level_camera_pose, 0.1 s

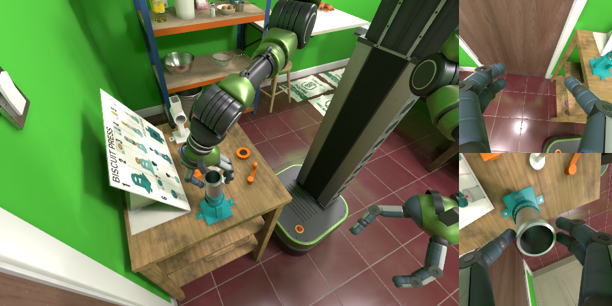R -40 485 322, 21 98 5, 96 -21 20, 55, tips 0 -37 146, 12 36 147, -12 36 147. L 287 420 118, -74 57 -35, -43 0 90, 82, tips 0 50 146, 12 -49 147, -12 -49 147. Base. Camera 662, 1 76 66, 100 -1 0
R490621331521598505596479520055t500500500i500500500m500500500 L572605279426557465457500590082t500500500i500500500m500500500 B500500500

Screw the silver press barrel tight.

R490621330515598514574479564056m500501500 L572605280426557465457500590082
